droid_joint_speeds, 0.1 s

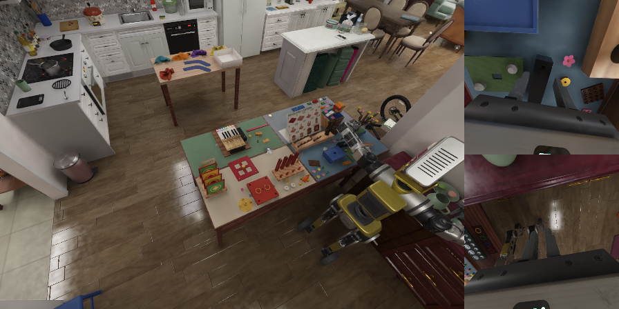R joints 105 69 -90 123 102 -99 55, 350 -270 281, 0 0 -100, 0 -100 0, 15. L joints 89 74 -116 69 100 -65 160, 410 554 73, 0 0 -100, 23 97 0, 49. Torso joints 455. Base. Camera -1074 -10 1407, 29 52 -80, 89 -45 3

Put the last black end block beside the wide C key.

[0.00, 0.00, 0.00, 0.00, 0.00, 0.00, 0.00, 0.86, -0.06, -0.03, 0.00, -0.04, 0.03, 0.06, -0.02, 0.56, -0.001, 0.000, 0.000, 0.00]
